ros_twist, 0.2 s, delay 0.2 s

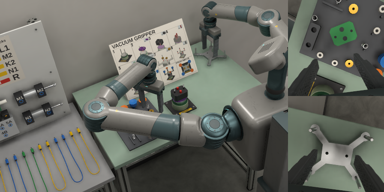R 801 -153 41, 0 0 -100, -99 -16 0, 86. L 481 327 92, 0 0 -100, 79 61 0, 82. Base. Camera -774 725 1355, 71 -21 -67, -37 -92 -11

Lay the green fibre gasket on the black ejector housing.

right_twist: {linear: {x: 0.000, y: 0.002, z: 0.001}, angular: {x: 0.00, y: 0.00, z: 0.00}}
right_gripper: {position: 0.086}
left_twist: {linear: {x: -0.008, y: 0.046, z: -0.080}, angular: {x: 0.00, y: 0.00, z: 0.16}}
left_gripper: {position: 0.082}
cmd_vel: {linear: {x: 0.000, y: 0.000}, angular: {z: 0.00}}
